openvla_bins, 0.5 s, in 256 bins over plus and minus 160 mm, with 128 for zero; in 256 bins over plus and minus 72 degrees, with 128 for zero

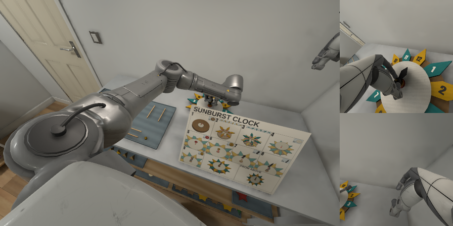R 511 -169 442, -11 59 80, 66 -56 50, 17, tips 16 28 122, 18 74 124, 7 47 80, -11 44 72. L 266 -63 817, 7 69 72, 64 52 -56, 5, tips 17 -36 122, 19 -66 123, 7 -48 68, -11 -47 60. Base. Head 35 48. Camera 1484, 0 -66 -75

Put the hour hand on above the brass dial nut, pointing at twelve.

128 128 128 128 128 128 41 128 128 128 128 128 128 128 128 128 128 128 128 128 130 130 128 128 128 0 128 128 128 128 128 128 128 128 128 128 128 128 128 128 128 128 128
